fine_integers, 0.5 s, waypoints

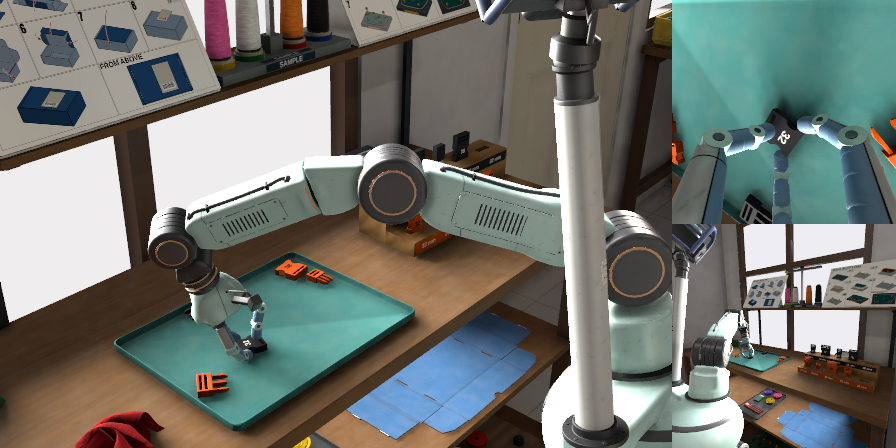R 455 349 23, -14 -40 -91, 30 86 -42, 34, tips 0 -20 144, 26 11 145, -25 10 145. Base. Camera -492 1137 879, 61 -65 -46, -73 -68 -1
45497,34858,2284,-5010,-29521,6554,3426,0,-2001,14362,2582,1078,14538,-2542,1023,14549,0,0,0

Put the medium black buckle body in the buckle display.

45560,33256,4737,-5006,-29521,6558,1906,0,-1930,14381,1492,856,14255,-1449,833,14259,-12,21,0
